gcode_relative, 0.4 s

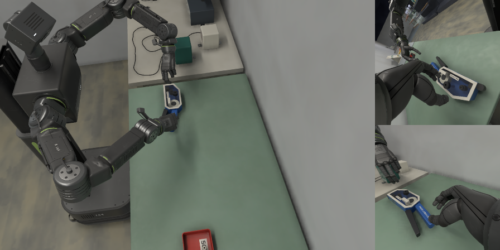R 485 -148 115, -12 62 -78, 97 23 4, 23, tips 13 22 105, 20 57 105, 5 57 105, -8 33 56, -18 33 50. L 520 88 119, 20 -5 -98, 38 92 3, 44, tips 13 -11 104, 20 -67 105, 5 -68 105, -8 -34 55, -18 -33 50. Base. Camera 538 -912 1080, 2 60 -80, 99 -12 -6

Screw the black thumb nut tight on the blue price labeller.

T1 G91 G1 X-0.2 Y-52.4 Z21.6
T2 G91 G1 X-20.0 Y62.4 Z26.6 A-7.1 B-9.7 C17.5 S43.9
